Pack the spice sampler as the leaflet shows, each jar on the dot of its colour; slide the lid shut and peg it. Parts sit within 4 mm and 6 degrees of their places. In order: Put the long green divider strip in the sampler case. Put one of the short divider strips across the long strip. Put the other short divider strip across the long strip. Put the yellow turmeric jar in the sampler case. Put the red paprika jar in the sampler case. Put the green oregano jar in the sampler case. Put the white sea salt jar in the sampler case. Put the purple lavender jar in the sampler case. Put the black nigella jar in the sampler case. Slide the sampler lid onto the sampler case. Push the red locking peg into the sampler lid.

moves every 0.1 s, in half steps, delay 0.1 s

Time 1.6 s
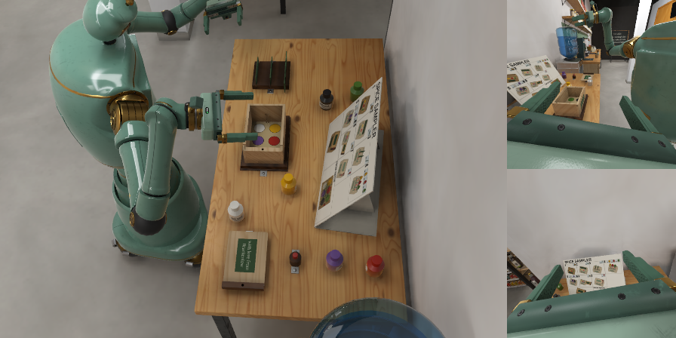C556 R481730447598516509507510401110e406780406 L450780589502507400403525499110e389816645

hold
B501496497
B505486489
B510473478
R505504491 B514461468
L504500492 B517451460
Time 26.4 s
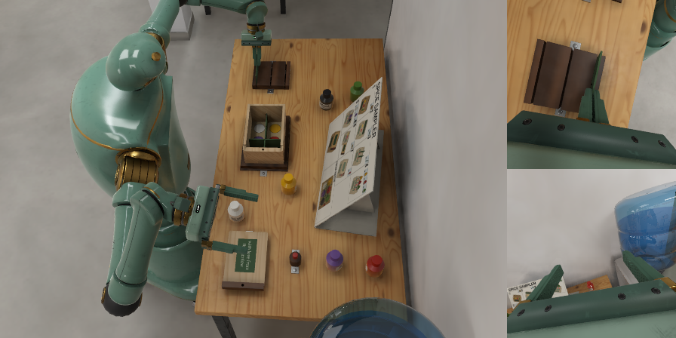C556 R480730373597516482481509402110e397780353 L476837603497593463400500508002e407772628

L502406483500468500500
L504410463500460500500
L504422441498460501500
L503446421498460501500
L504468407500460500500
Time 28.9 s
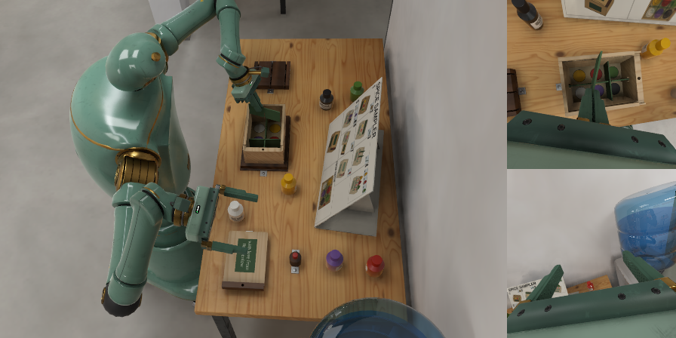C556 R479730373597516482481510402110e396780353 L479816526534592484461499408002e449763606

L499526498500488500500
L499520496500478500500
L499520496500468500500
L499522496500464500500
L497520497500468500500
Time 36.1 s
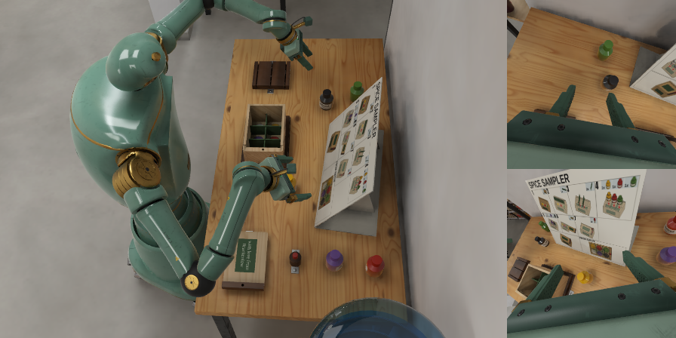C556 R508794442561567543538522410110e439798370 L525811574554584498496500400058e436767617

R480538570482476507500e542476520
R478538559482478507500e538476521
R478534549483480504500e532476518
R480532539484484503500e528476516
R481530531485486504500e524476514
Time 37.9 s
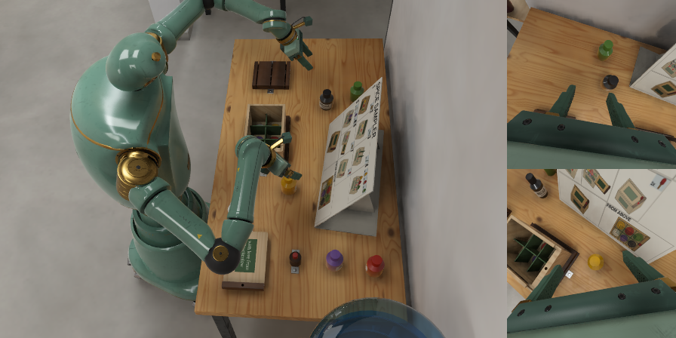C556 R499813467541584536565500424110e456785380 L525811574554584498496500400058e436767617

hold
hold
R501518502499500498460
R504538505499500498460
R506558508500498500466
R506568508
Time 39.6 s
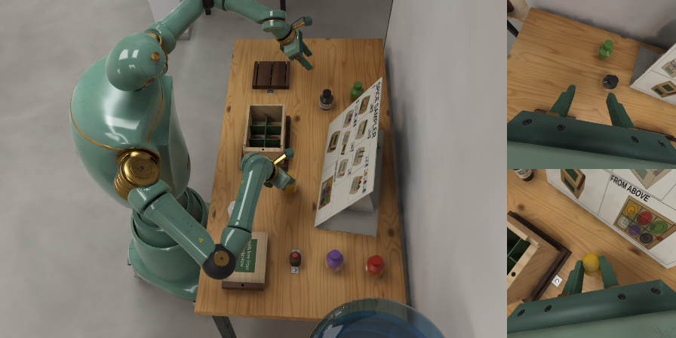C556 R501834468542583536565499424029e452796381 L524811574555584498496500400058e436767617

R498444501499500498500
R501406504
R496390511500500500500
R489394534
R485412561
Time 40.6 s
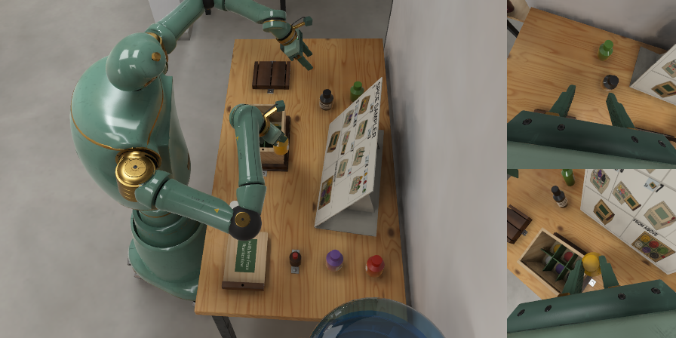C556 R495805492542584535565499424029e471779403 L525811574554584498496500400058e436767617

R470500609e525448601
R472500605e516456603
R474500598502500499500e507462597 Le500494500
R479500579e500474580
R484498554
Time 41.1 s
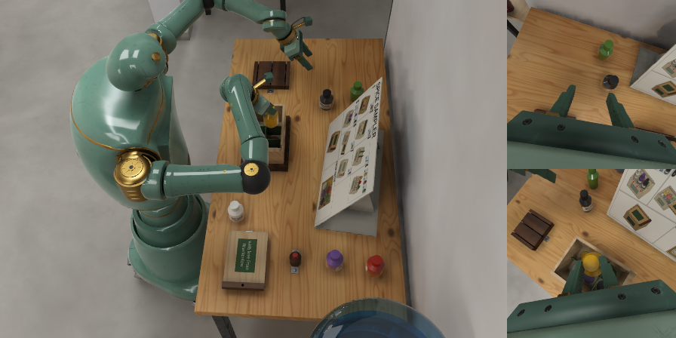C556 R488805520542584535564499424029e477767430 L525811574554584498496500400058e436767617

R493498526
R498498507
hold
R499498498
R501500502
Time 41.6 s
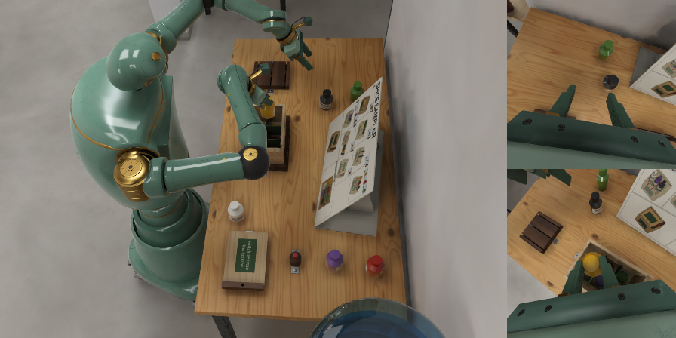C556 R486805527542583535565500424029e477766437 L525811574554584498496500400058e436766617

R508510507
R514524514e499502511
R522536521500502500500e498502517
R523542522
R514548514
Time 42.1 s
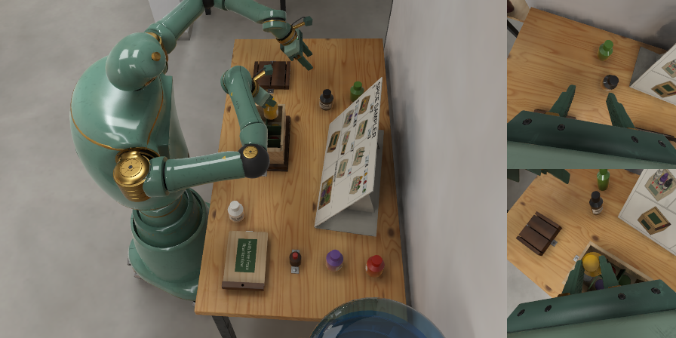C556 R489810530542584535564499423029e476767439 L525811574554584498496500400058e436766617

R504552505500500500500
R499558498e500520503
R499562498e500516503
R499558498
R497548500
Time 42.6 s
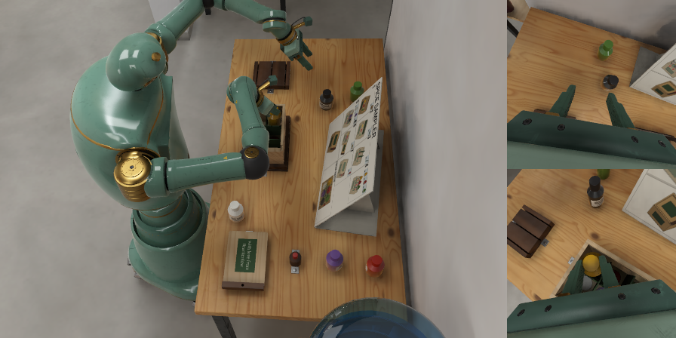C556 R491825532543584535564499423029e476773442 L525811574554584498496500400058e436766617

R496528498
hold
hold
hold
R497506500497498503510
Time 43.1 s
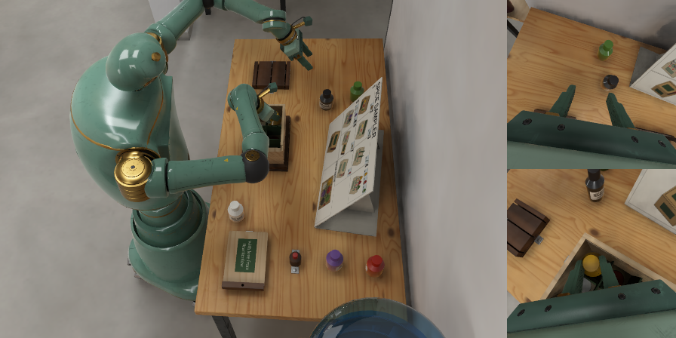C556 R491831532543583535564500423029e476777441 L525811574554584498496500400058e436766617

R497506500497498503505
R499506498498500501500
hold
R499488498
R497472500
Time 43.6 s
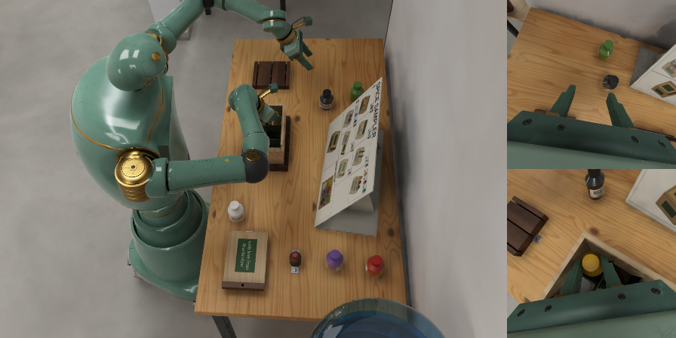C556 R491832532542584535564500423034e476777442 L525811574554584498496500400058e436766617

R498454501
R500434500500500497500
R506424485502504496524
R513426456502508499500
R522446426502510499500
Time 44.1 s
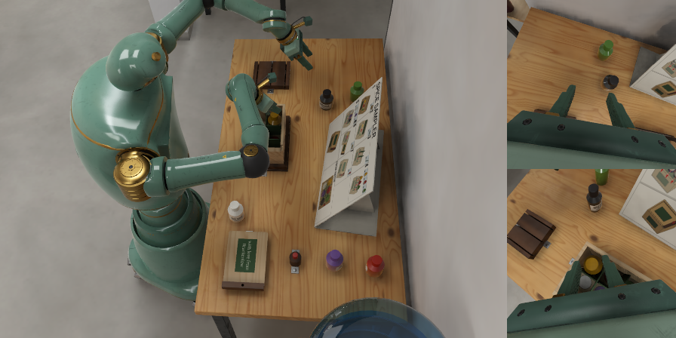C556 R491817530544583535563499422054e476769440 L525811574555584498496500400058e436766617

R528476401500510500500
R530498388500510500500
R532504384500510500500
R532506384499510498500
R534506386499512498500
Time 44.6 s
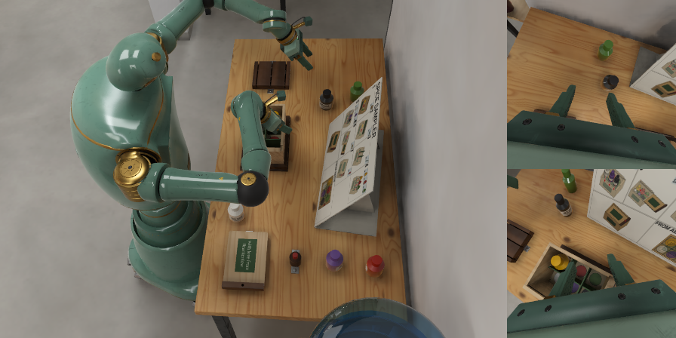C556 R499812503548582531556499417058e476765416 L525811574554584498496500400058e436766617

R534506386502512499500
R532506384502510499500
R532506384500510500500
R531504385499510498500
R532504387499512498500
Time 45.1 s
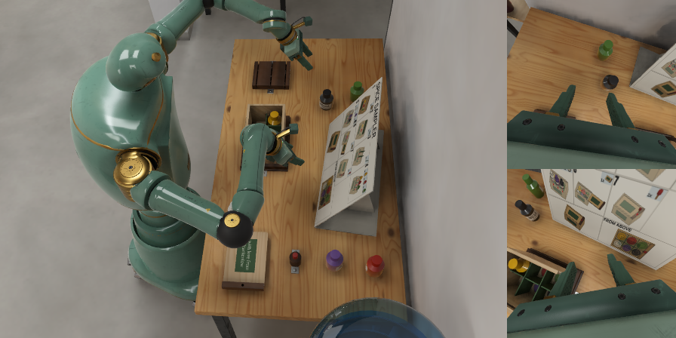C556 R508814473552581527547499412058e465768390 L525811574554584498496500400058e436766617

R532504387500512500500e441502430
R532504387502510499500e437500435
R532504387500510497500
R534506386499510498500
R538506387500510500500
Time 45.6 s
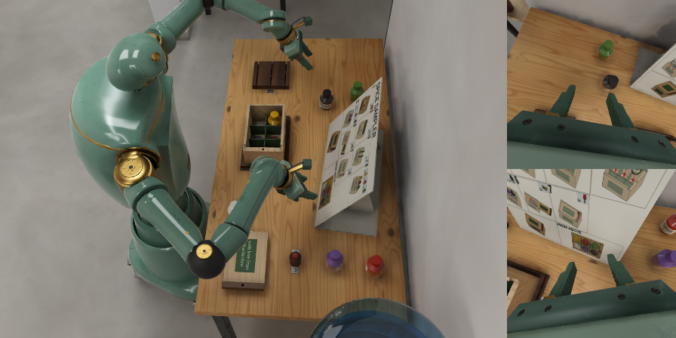C556 R517815443556580522539499408058e449769371 L524811574554584498496500400058e436766617

R543506391502512499500
R551506395500512497500
R558508400500510497500
R567508405500510497500
R576510413500512497500
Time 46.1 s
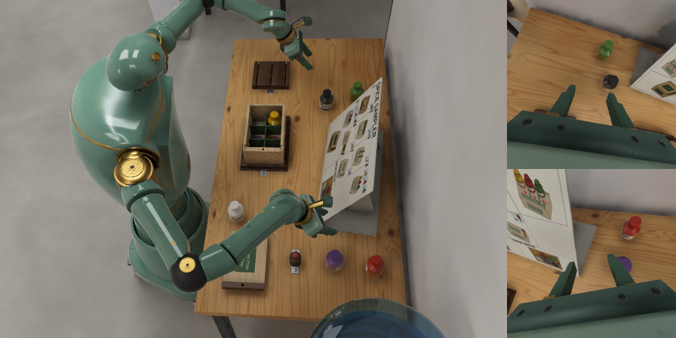C556 R531817415558579518530499405058e439771364 L524811574555584498496500400058e436766617

R585512421500512497500e533502522
R591516432500510497500
R593518443500510497500
R578524460499508498500
R555528479499506498500
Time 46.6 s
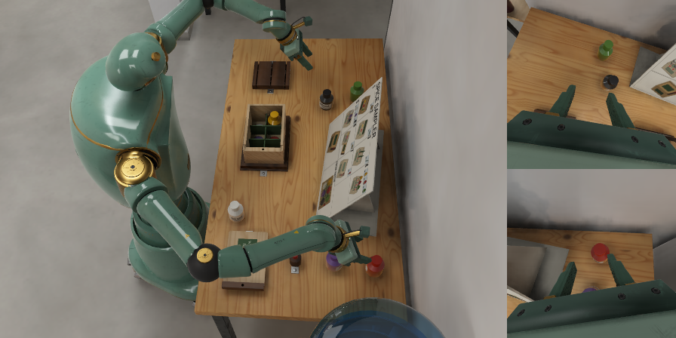C556 R551821397560579514522500402058e448773370 L524811574555584498496500400058e436766617

R531522491499506498500
R512510498
hold
hold
hold
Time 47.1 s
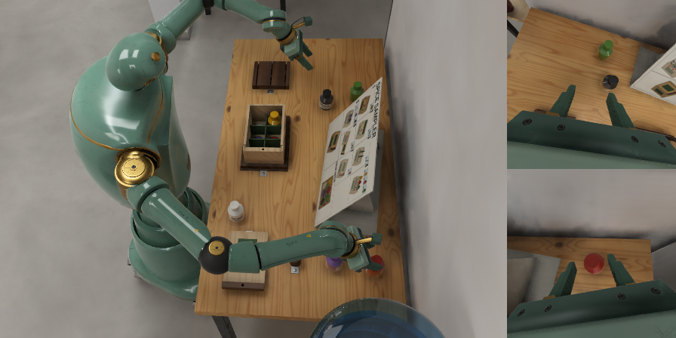C556 R559826394561578511518500402058e454775376 L525811574554584498496500400058e436766617

hold
hold
R500498503
hold
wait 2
R504518502
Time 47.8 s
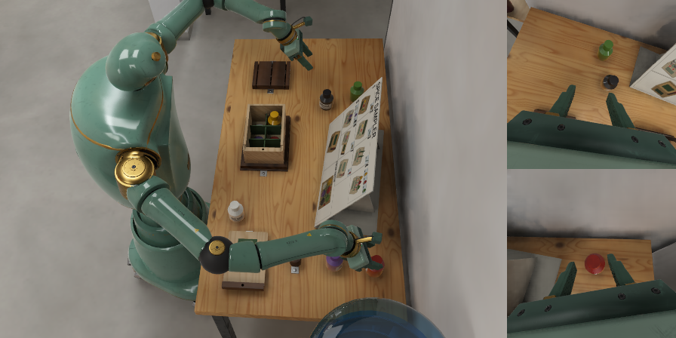C556 R559826394561578511518500402058e454775376 L525811574554584498496500400058e436766617

R508536501
R508544501
R508538501500500497460
R504524502500500497460
R500508500500500500460
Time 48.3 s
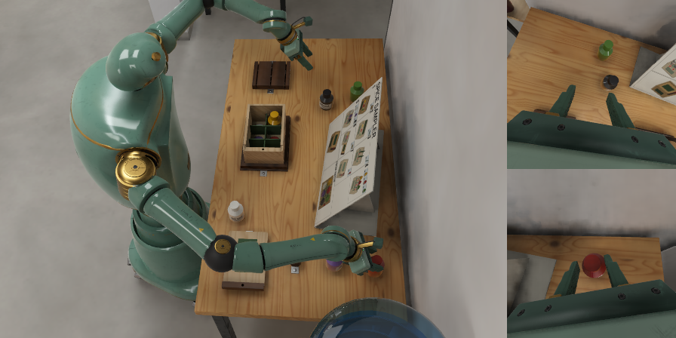C556 R561834395561578511518500402046e456779379 L525811574554584498496500400058e436766617

R500502500500498500490
R500502500500500500490
R500502500500500500490
hold
hold
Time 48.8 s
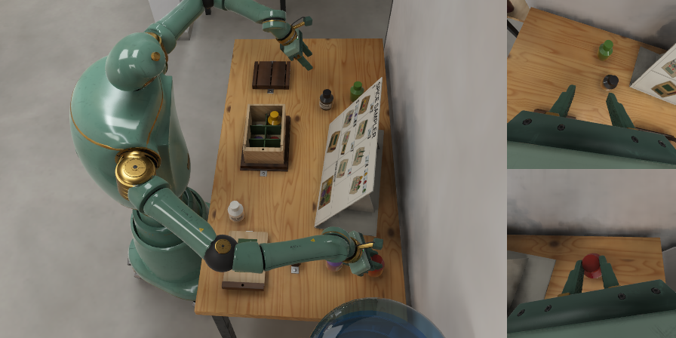C556 R562835395562578512518500402029e457780379 L524811574555584498496500400058e436766617

hold
R498474501
R498442501
R494408502500498500500
R484394505500496500500
R463396517500494500500
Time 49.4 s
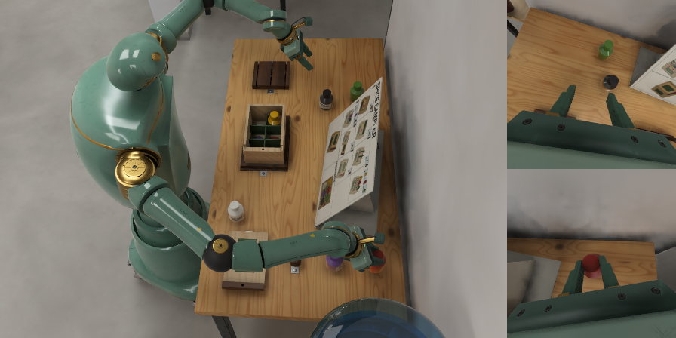C556 R561825395562578512519500402029e456775378 L525811574554584498496500400058e436766617

R439412526500494500500
R414442536500494500500
R400472545
R395492554501494502500
R399498563501494502500
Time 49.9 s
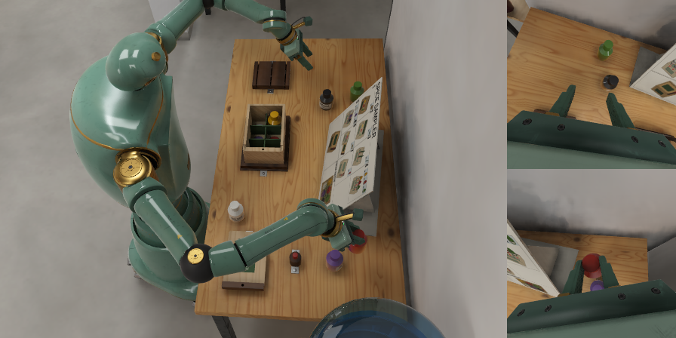C556 R544806403562578514523499403029e444767367 L525811574554584498496500400058e436766617

R405500574501494502500e461492477
R413500583501494502500
R420500592501494502500
R430502598501494502500
R439502603500492500500
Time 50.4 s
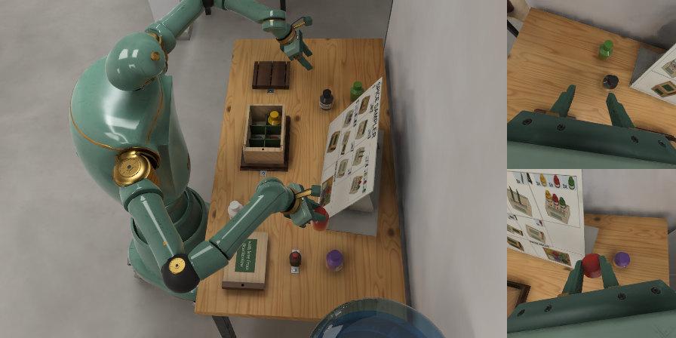C556 R521806422561578517528499404029e436766362 L524811574554584498496500400058e436766617

R447500607
R455498610500494500500e564488544
R461498614500494500500e571484553
R462500613500494500500e575486568
R464500611503494500500e573488577
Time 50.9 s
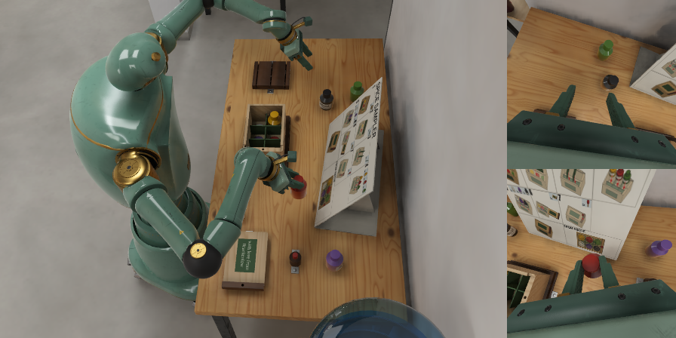C556 R507806450560578520533499406029e449764371 L525811574554584498496500400058e436766617

R464500611503494500500
R464498611500494500500
R465498613499494498500
R465498613500494500500
R464498611502494499500
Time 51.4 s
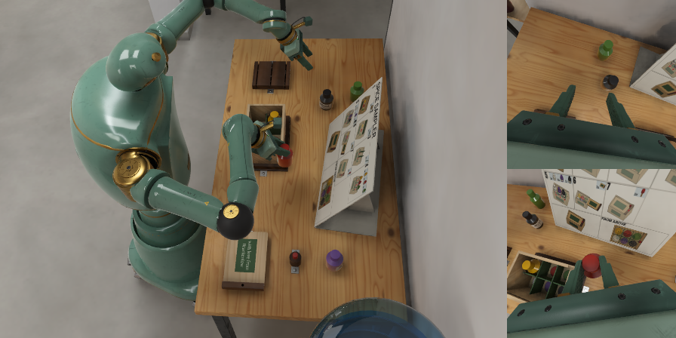C556 R499806477558578523537499407029e468761395 L525811574554584498496500400058e436766617

R464498611502494499500e534484612
R464498609502494499500e520468615
R468498600500494500500e510468605
R475498577500494500500e501472581
R482498551e497476554
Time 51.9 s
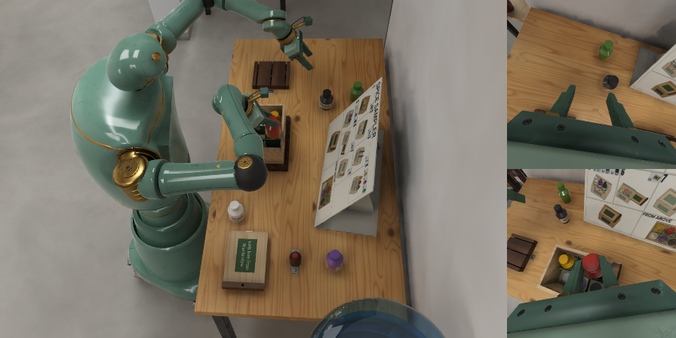C556 R489807509557578526542499409029e476755425 L525811574554584498496500400058e436766617

R490498526e497484528
hold
hold
hold
hold
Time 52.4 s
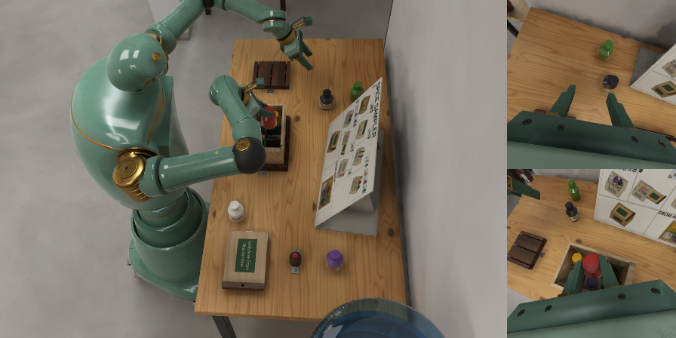C556 R487807516557578527543500410029e475752433 L525811574554584498496500400058e436766617

hold
R499500498
R499500496
hold
hold
hold
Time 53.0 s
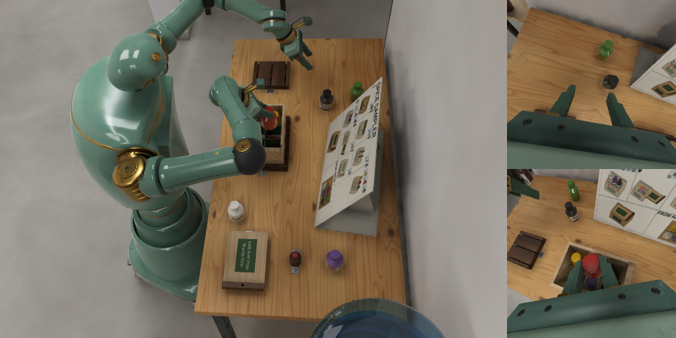C556 R487807516557578527544500410029e475752432 L525811574554584498496500400058e436766617

R511526507
R520554512
R516564507501500502500e504532512
R505560503e502518512
R499558498e502522509
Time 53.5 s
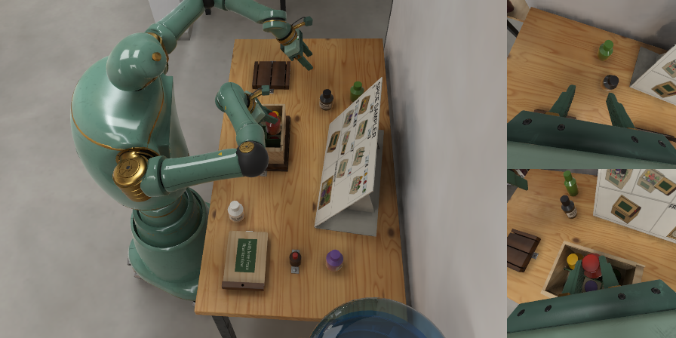C556 R490817518556578527543500410029e476757434 L525811574554584498496500400058e436766617

R496562498e501522514
R499558498e502514512
R499548498e500514513
R499526498
R499508498
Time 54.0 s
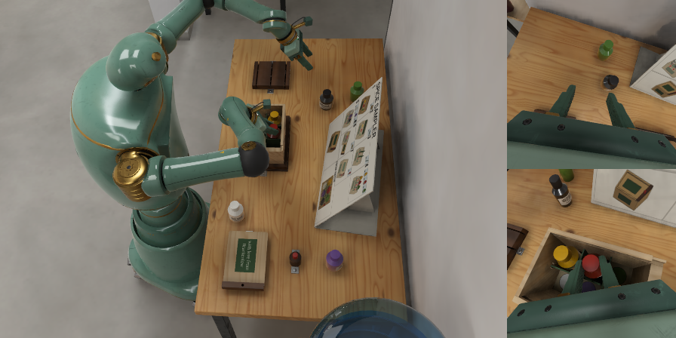C556 R490832518556578527543500410029e476762437 L525811574554584498496500400058e436766617

hold
hold
R500500500500500500510
R497500500500500500505
hold
R500500500
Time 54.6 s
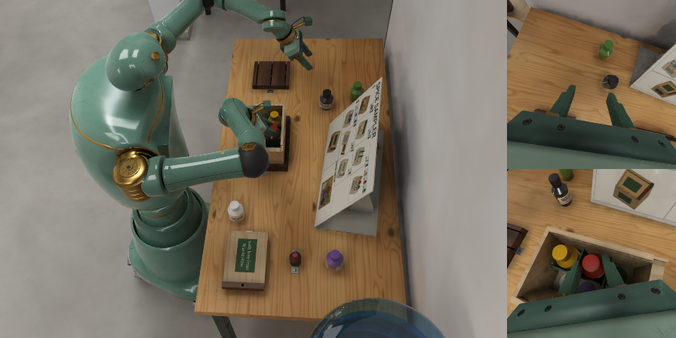C556 R490832518556578528543501410034e476763437 L525811574554584498496500400058e436766617

R500496500 L502500499
R500484500 L521504494500498500500
R499466498 L544510488500494497500
R500446500 L569518480501490494500
R499432496499500498524 L590524474501486494500
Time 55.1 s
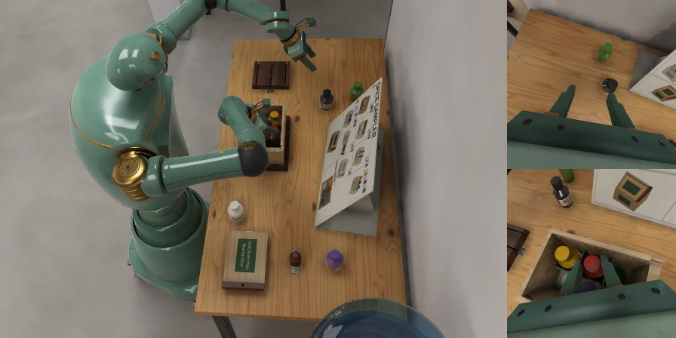C556 R490830518556578528543501410034e476761436 L528812573555584498497500400058e439767614

R503426475498500501500 L601528472501484494500
R507430445498500504500 L604530470502484493500
R510456417498498504500 L600530471501484492500
R512482400498498504500 L591532476501484492500
R513496392497498505500 L567534484502488493500
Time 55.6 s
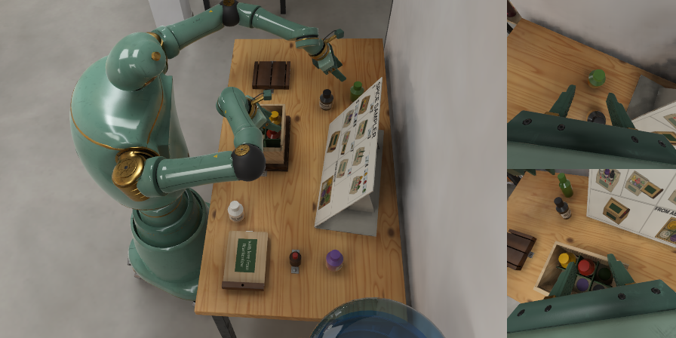C556 R491813507555579527544500410058e474750424 L555820566558581507511500401058e458772595

R512498390e468496387 L541530493501492494500
R510498392498500504500e458496387 L518516501
R511498393497500505500 L506504501500498497500
R513498392497498505500 L500498500
R513498392498498504500
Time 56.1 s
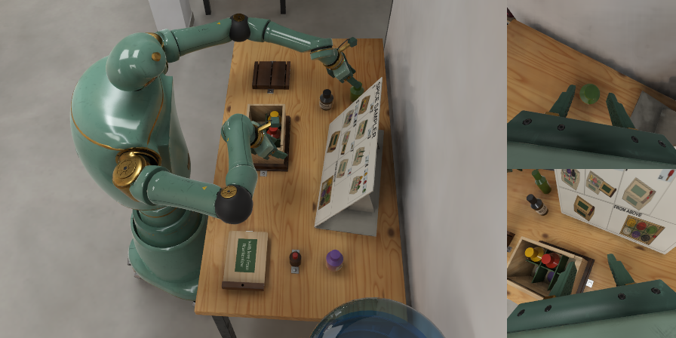C556 R495812479552581526545500411058e465750394 L565826564560579511518500402058e464776583

R512498398498498504500
R512498406
R508498427497500503500
R505498449497500503500
R503498475
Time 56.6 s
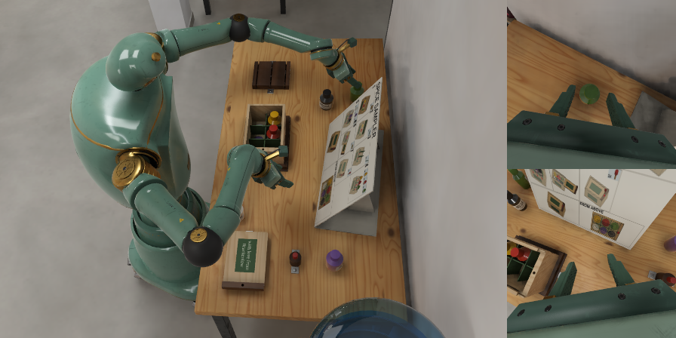C556 R498811454549583526547500412058e448755372 L565826564560579511518500402058e464776583

hold
hold
hold
hold
hold
